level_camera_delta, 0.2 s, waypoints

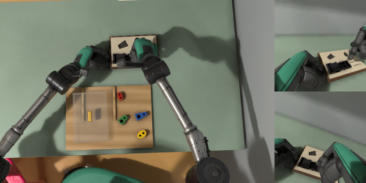R -16 1280 379, -33 94 0, 5 2 100, 0, tips 21 45 80, 17 49 125, 6 44 74, -10 40 66, -22 39 60. L -109 1335 377, 69 73 3, 5 0 -100, 5, tips 15 -32 124, 15 -61 126, 7 -44 74, -10 -40 66, -22 -39 60. Base. Camera 1352, 0 98 19, 100 0 0

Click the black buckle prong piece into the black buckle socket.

R508504501504513513500t500500500i500500500m500500500r500500500l501500501 L500500500500500500501t500500500i499500500m500500500r500500500l500501499 B500500500
